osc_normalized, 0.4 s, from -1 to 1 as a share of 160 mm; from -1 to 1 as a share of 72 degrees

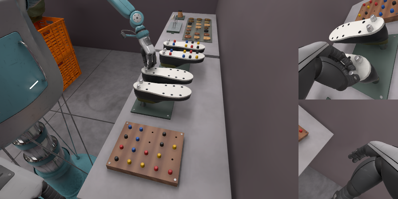R 407 -196 240, 0 0 -100, 100 0 0, 96, tips 15 -12 123, 21 106 124, 4 106 125. L 355 496 120, 0 1 -100, -85 53 0, 7, tips 21 -36 124, 24 -60 125, 6 -55 124. Base. Camera 627 -218 586, -26 68 -68, 94 34 -1

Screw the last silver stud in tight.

[0.000, 0.000, 0.000, 0.000, 0.000, 0.000, -1.00, 0.000, 0.000, 0.000, 0.000, 0.000, 0.000, 0.000, 0.000, 0.000, 0.000, 0.008, -0.002, -0.001, 0.001, -0.301, 1.00, -0.017, 0.002, -0.001, 0.000, 0.000, 0.000, 0.001, -0.003, 0.008, 0.000, 0.000, 0.000]
